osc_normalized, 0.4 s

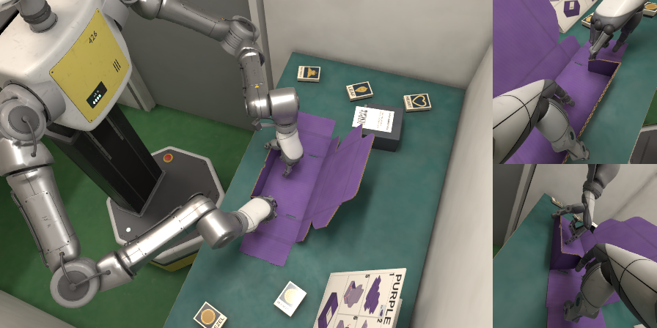R 602 -119 36, 9 11 -99, 40 91 13, 42, tips 12 11 130, 16 92 132, 7 47 81, -11 44 71. L 575 68 38, -45 -1 -89, -79 47 39, 60, tips 10 3 134, 16 -99 137, 7 -47 80, -11 -44 71. Base. Camera 874 -486 1188, -29 39 -87, 91 39 -13

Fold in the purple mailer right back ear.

[0.370, -0.269, 0.233, 0.000, 0.000, 0.000, 0.20, 0.000, 0.000, 0.000, 0.000, 0.000, 0.000, 0.000, 0.000, 0.000, 0.000, 0.000, 0.000, 0.000, 0.000, 0.000, 0.000, 0.000, 0.000, -0.28, 0.000, 0.000, 0.000, -0.001, -0.029, -0.014, 0.000, 0.000, 0.000, 0.000, 0.000, 0.000, 0.000, 0.000, 0.000]
